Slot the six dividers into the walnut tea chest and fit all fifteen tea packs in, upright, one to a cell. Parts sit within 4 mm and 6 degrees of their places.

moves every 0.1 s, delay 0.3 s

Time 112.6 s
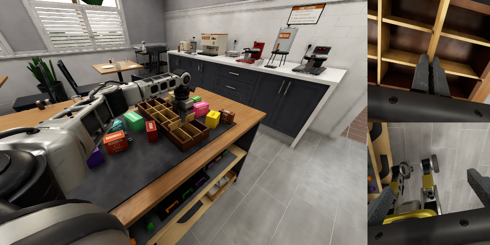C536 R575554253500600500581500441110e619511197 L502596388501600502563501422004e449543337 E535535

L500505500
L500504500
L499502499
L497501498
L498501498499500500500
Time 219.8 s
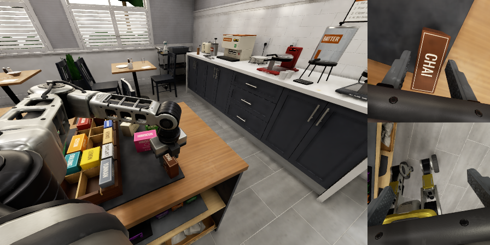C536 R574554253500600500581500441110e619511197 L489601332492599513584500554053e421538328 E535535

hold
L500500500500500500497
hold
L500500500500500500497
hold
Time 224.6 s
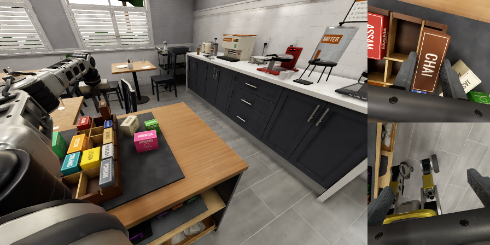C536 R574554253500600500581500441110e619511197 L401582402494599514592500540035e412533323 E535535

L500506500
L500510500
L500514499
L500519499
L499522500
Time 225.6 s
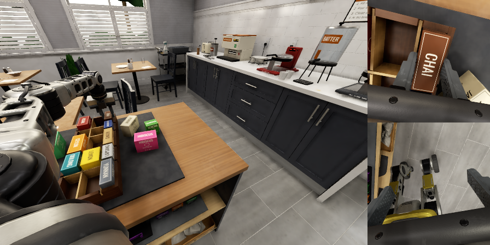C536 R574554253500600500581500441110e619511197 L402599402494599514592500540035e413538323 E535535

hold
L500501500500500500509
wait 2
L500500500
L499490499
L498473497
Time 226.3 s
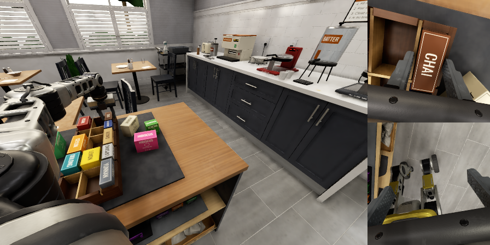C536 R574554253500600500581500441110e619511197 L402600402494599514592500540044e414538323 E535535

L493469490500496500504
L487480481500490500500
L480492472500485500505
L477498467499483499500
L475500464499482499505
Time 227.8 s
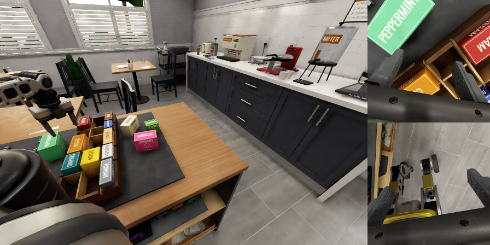C536 R574554253500600500581500441110e619511197 L373590362487599507545500589074e387532287 E535535

L474501462499481500500e497501473
L474501462499481500503
L474501462500482500500
L475501463500483500500
L478501466499484500500
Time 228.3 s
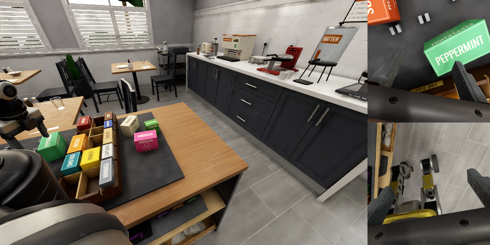C536 R574554253500600500581500441110e619511197 L359590342485599501512501599074e384530271 E535535

L482501472499486500500
L486500479500489500500
L491500487500494500500
L497500495500498500500
hold
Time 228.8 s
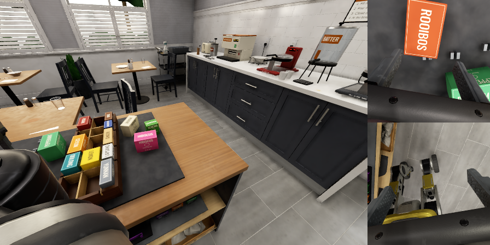C536 R574554253500600500581500441110e619511197 L346591323486599496480501598077e384530260 E535535

L500500501
hold
L495505500500500500497
L487514498
L485520497
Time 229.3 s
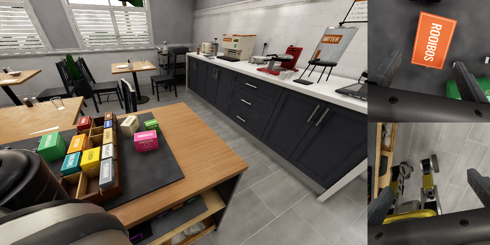C536 R574554253500600500581500441110e619511197 L344591320486599495475501597077e384530258 E535535

L490519499500500500497
L496513500
L499505500500500501497
hold
L500500499
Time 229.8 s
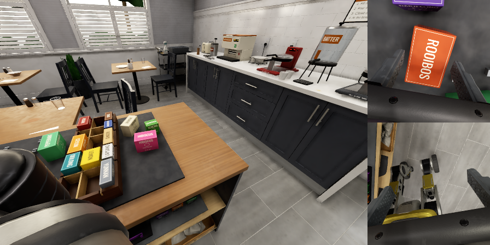C536 R574554253500600500581500441110e619511197 L338599319487599495475501597071e384533261 E535535

L500500500500500500497
L500500500
L500500500500500500497
hold
L500500500500500500497
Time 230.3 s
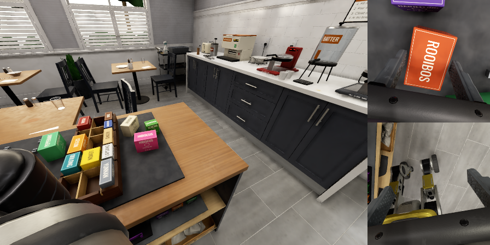C536 R574554253500600500581500441110e619511197 L338599319486599495475501597065e383534261 E535535

hold
L500500500500500500497
hold
L500500500500500500497
hold
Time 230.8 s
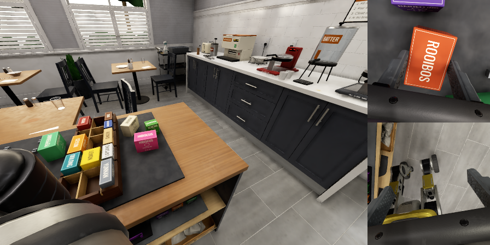C536 R574554253500600500581500441110e619511197 L338599319486599495475501597058e383534261 E535535

L500493500
L500480500
L500466500
L500455500
L503454504500502500500
L508461512500504500500
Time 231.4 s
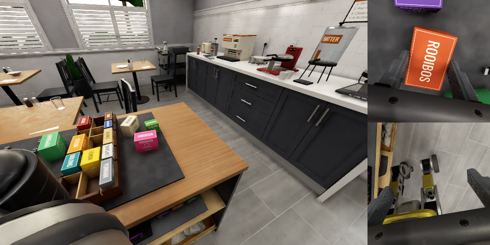C536 R574554253500600500581500441110e619511197 L338594319486599495475501597057e384532260 E535535

L514474521499508500500
L516487525499513500500
L518495528499517500500
L520498531499518501500
L522499535499519501500
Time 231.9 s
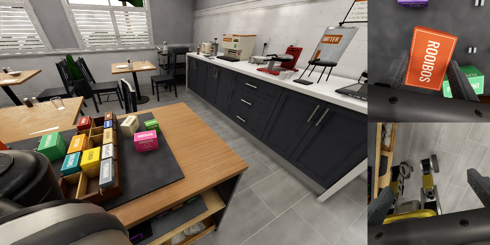C536 R574554253500600500581500441110e619511197 L343574325485599496484502599057e384524263 E535535

L523500536499519501500
L523500536499518500500
L523500536499518500500
L522500535499518501500
L523500535499518501500
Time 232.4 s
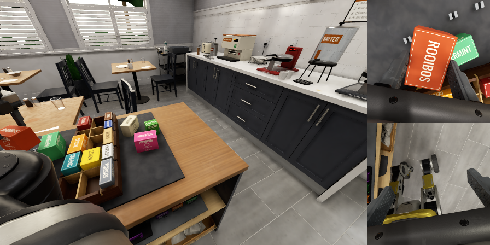C536 R574554253500600500581500441110e619511197 L354573343483599499518504598057e385523273 E535535

L523500536499519500500
L523500536499519500500
L523500535499518501500
L523500535499518501500
L523499536499518500500
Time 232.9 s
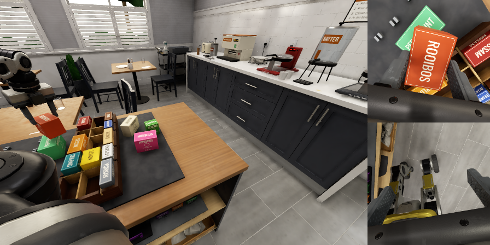C536 R574554253500600500581500441110e619511197 L367573362483599503551506586057e388525288 E535535

L523500536500518500500
L523500535500518501500
L522500535499518501500
L521501532499518501500
L518503525499516501500
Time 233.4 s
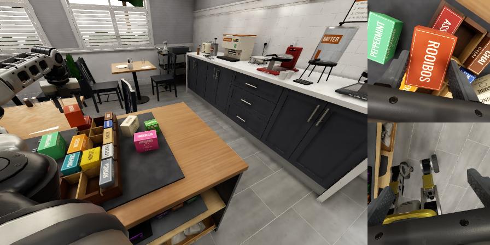C536 R574554253500600500581500441110e619511197 L380573382484599507577508563057e396530305 E535535

L512505518500511501500
L507510513
L504510508500501500500
hold
L500500500
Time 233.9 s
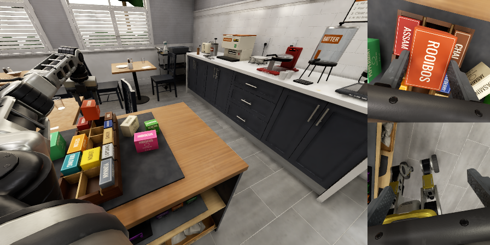C536 R574554253500600500581500441110e619511197 L390575396485598510591510540057e409535320 E535535

hold
hold
L500514500
L500527500
L499521501
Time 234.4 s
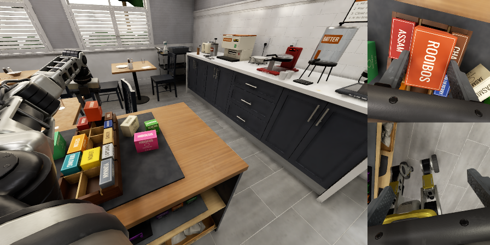C536 R574554253500600500581500441110e619511197 L390577397485598509591510540057e411536322 E535535

L499508501
L500503501
L500503501
L501503501
hold
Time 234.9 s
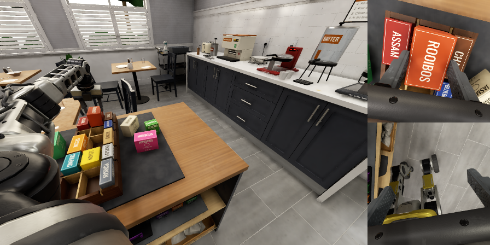C536 R574554253500600500581500441110e619511197 L390586397485598509591510540057e411538321 E535535

L501502500501500499500
L500504499
L498508498501500497500
L497511498502500495500
L497512498502500495500
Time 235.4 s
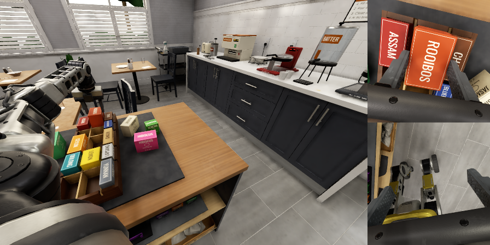C536 R574554253500600500581500441110e619511197 L390587397486599510591509540057e411539321 E535535

L498511499502500497500
L499509499501500498500
L499507499
L500504500
hold
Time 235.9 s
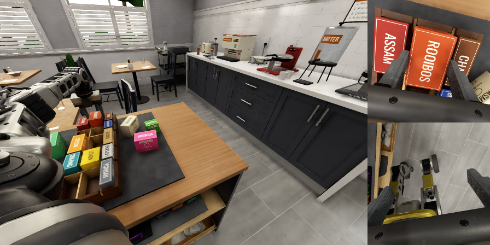C536 R574554253500600500581500441110e619511197 L389593397493599513592501540057e408539319 E535535

hold
hold
L500500500500500500509
hold
hold
hold
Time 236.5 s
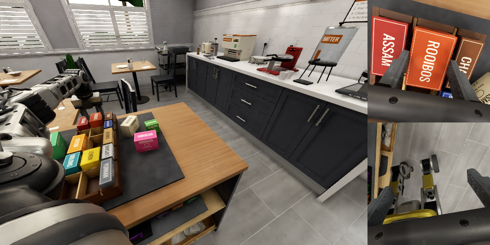C536 R574554253500600500581500441110e619511197 L389595396494599513592501540057e408540319 E535535

L504494500
L511484498499502500500
L520483497498506500500
L528491496497511500500
L535498495496515499500
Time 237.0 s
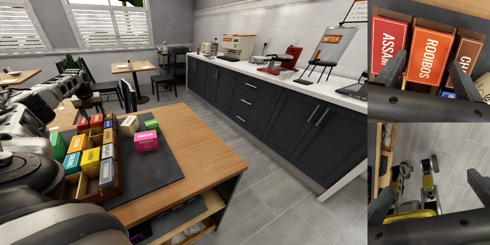C536 R574554253500600500581500441110e619511197 L390594396494599513592501540066e408540319 E535535

L540501493496517499500
L544502493496517499500
L544503493495516499500
L542503493495516498500e505501506
L538502494496515498500
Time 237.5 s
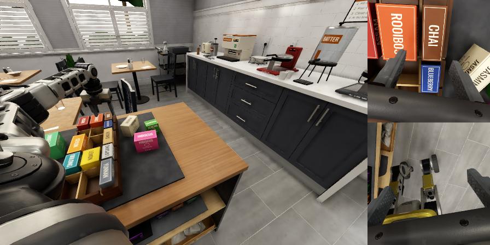C536 R574554253500600500581500441110e619511197 L406590394496600508598502519066e406538317 E535535

L532501495497512499500
L525502496497509499500
L515501498498506499500
hold
L501500500
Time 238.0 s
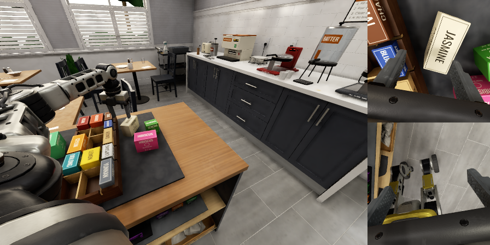C536 R574554253500600500581500441110e619511197 L427591390499600501600501491066e409539320 E535535

L500500500
hold
L501507504500500500497
L502519512
L502526513500500500497
L501524507
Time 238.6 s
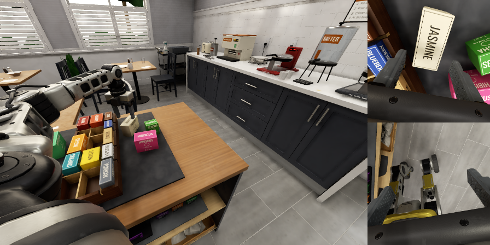C536 R574554253500600500581500441110e619511197 L431591389500600500599500485066e410540320 E535535

L499515501500500501497
L500506500
hold
hold
L500500500501500500497
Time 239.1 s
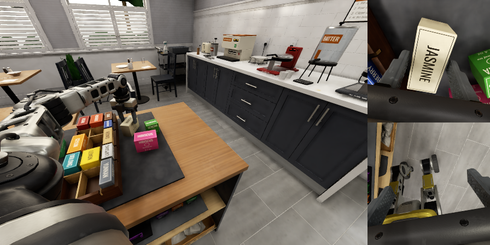C536 R574554253500600500581500441110e619511197 L432601393500600499599500485057e415544323 E535535

hold
L500500500500500500497
L500500500
L500500500500500500497
hold
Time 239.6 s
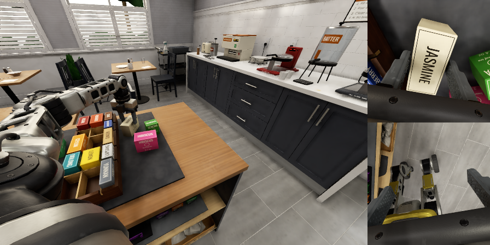C536 R574554253500600500581500441110e619511197 L432602393500600500599500485054e414544323 E535535

L500500500500500499497
hold
L500500500500500500497
hold
L500492500
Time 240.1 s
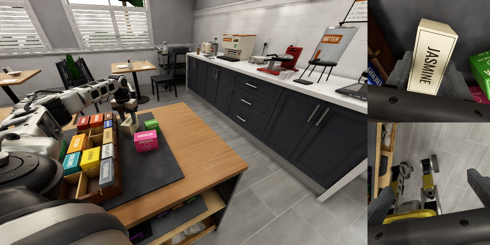C536 R574554253500600500581500441110e619511197 L432602393500600500599500485047e414544323 E535535

L500480500
L500466500
L500455500
L500454493
L502460480500498500500
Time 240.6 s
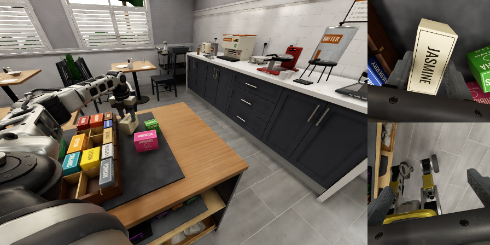C536 R574554253500600500581500441110e619511197 L432596393500600500599500485046e414543323 E535535

L503472466500496500500
L504486455500494500500
L505496449499493500500
L506500446499493500500
L506501445499494499500e475479462
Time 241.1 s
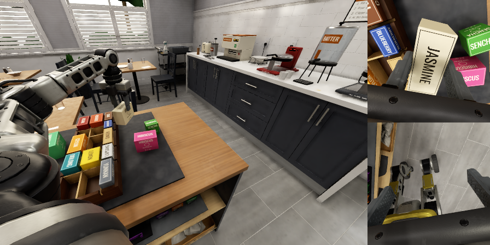C536 R574554253500600500581500441110e619511197 L433576383500600501599500489046e408537319 E535535

L506500445499494499500e478482460
L506500446499493499500
L506501446499493500500
L506501448499494500500
L506501451499494499500
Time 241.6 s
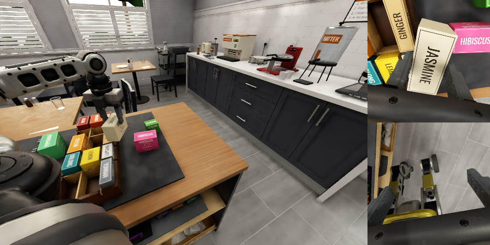C536 R574554253500600500581500441110e619511197 L435575354500600501600500501046e393526298 E535535

L505501459499495499500
L504500469499496499500
L502500480
hold
L500500498500499500500
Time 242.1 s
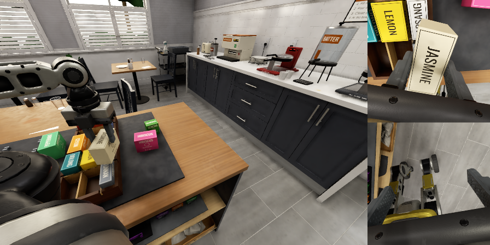C536 R574554253500600500581500441110e619511197 L438575329500600500599500512046e387519279 E535535

hold
L500500500500500500500
B500500504
B500500517
B500500535
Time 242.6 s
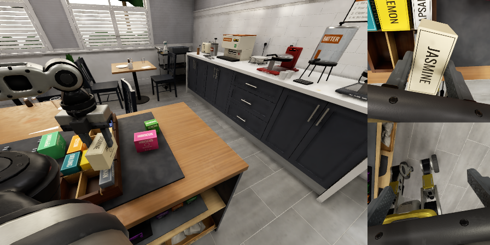C536 R574554253500600500581500441110e619511197 L438575325500600500599500514046e386517275 E535535

B500500551
R499500501 L499500500 B500500560
B500500561
B500500554
B500500542
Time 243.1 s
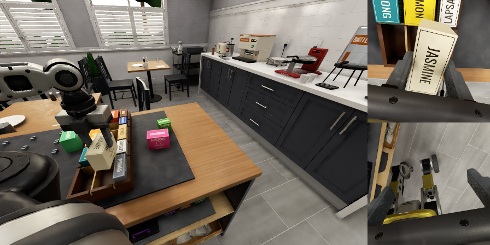C536 R574554253500600500581500441110e618511194 L438576325500600500599500514046e387517277 E535535

B500500526
hold
R501500499 L501499500
hold
L501500500
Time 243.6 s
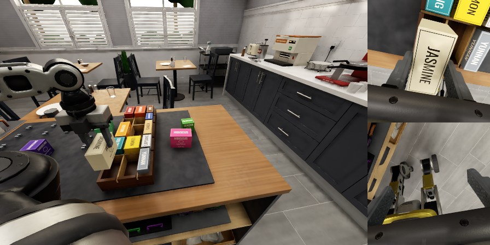C536 R574554253500600500581500441110e619511197 L438576325500600500599500514046e386517275 E535535

hold
hold
L501505501
L501510501
L501511501
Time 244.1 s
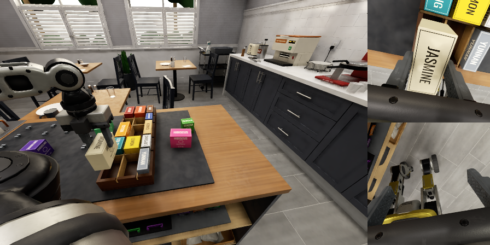C536 R574554253500600500581500441110e619511197 L438575325500600500599500514046e386517275 E535535

L501508501
L501504501
hold
hold
L499514500
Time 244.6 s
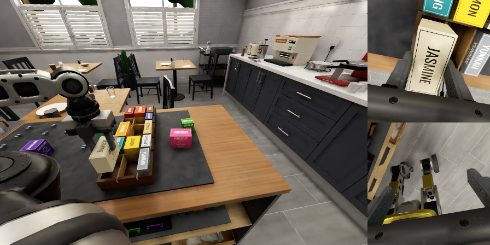C536 R574554253500600500581500441110e619511197 L438580326500600500599500514046e386517276 E535535

L499527500
L499521499
L499507498
L499503499500500500500
L499506499
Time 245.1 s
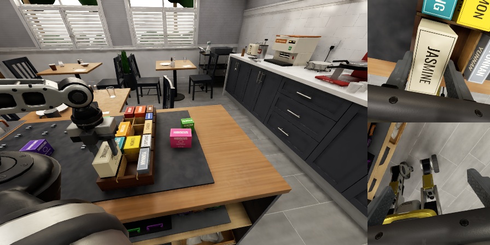C536 R574554253500600500581500441110e619511197 L438587326500600500599500514046e387517277 E535535

L500510500
L501513500
L501519500
L500522500
L500517500
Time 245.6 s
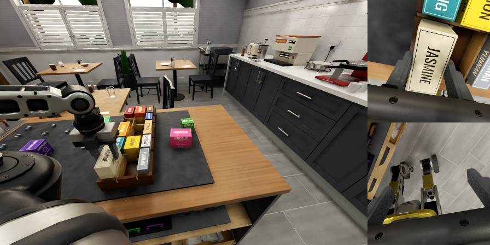C536 R574554253500600500581500441110e619511197 L438591325500600500599500514046e387517278 E535535

L500510500
hold
hold
hold
L500500500500500500509
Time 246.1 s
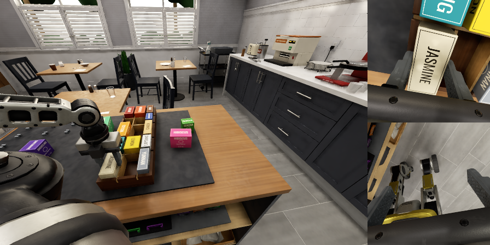C536 R574554253500600500581500441110e619511197 L438600325500600500599500514046e388517282 E535535

hold
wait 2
L501490502e499504498
L504473504
L509469509500504500500
L516481515500511500500
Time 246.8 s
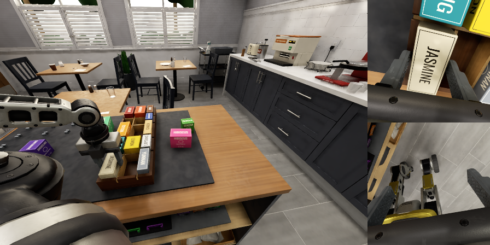C536 R574554253500600500581500441110e619511197 L438600325500600500599500514055e388518282 E535535

L522493522500516500503
L526499526500519500500
L528500528500520500500
L530501529500519500500
L530501530500519500503
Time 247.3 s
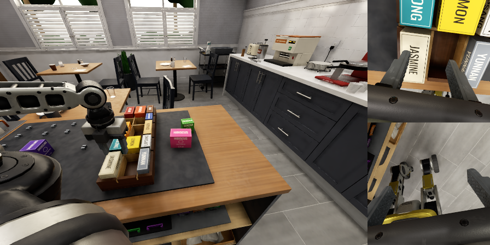C536 R574554253500600500581500441110e619511197 L445589332500600500600500500058e389521288 E535535

L530501530500519500500
L529501530500519500500
L529501530501519500500
L529501529501520500503
L530501529500520500500
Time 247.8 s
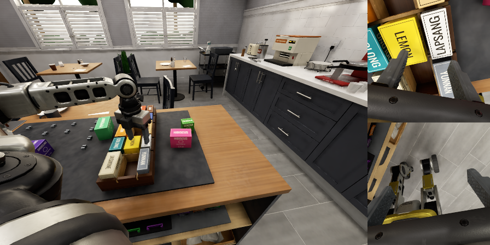C536 R574554253500600500581500441110e619511197 L461589348500600499593500463061e400533310 E535535

L530501529500519500500e534511525
L529501530501519499500
L529501530501519499500
L529501529501519500500
L530501529501519500500
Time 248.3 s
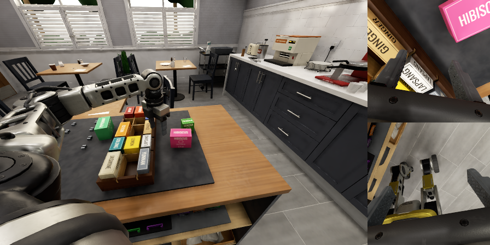C536 R574554253500600500581500441110e619511197 L477590364500600499573500432064e417542325 E535535

L529501529501520500500
L528501528501519500500
L526501527501517500500
L522501523500515500500
L517501517500511500500
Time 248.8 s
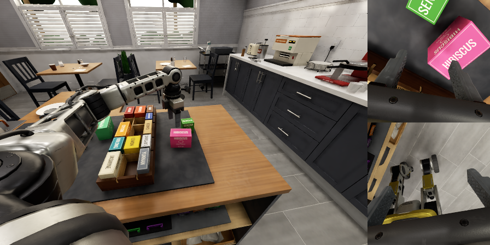C536 R574553253500600500581500441110e619511197 L494590379500600499544500410064e438545335 E535535

L510500511501507500500
L504500505
hold
hold
L507513502500500499497
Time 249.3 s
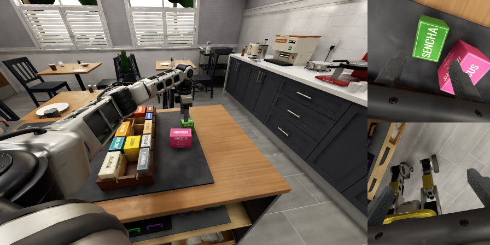C536 R574554253500600500581500441110e619511197 L504591390499600499521499402064e456543338 E535535

L513525504
L510527502500500500497
L503520501
L500511500
hold
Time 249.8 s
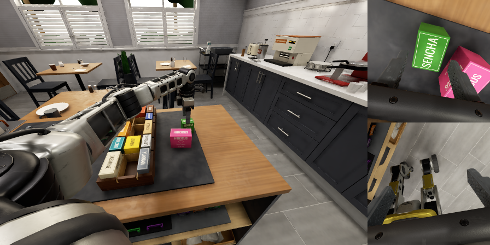C536 R574554253500600500581500441110e619511197 L508596391500600500520499402061e460545337 E535535

hold
L500499500500500500497
hold
L500500500500500500497
hold
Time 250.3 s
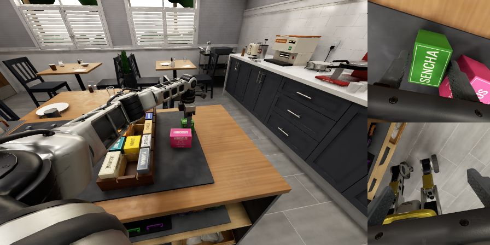C536 R574554253500600500581500441110e619511197 L509602391500600500520500402058e461548337 E535535

L500500500500500500497
hold
L500500500500500500497
hold
L500500500500500500497
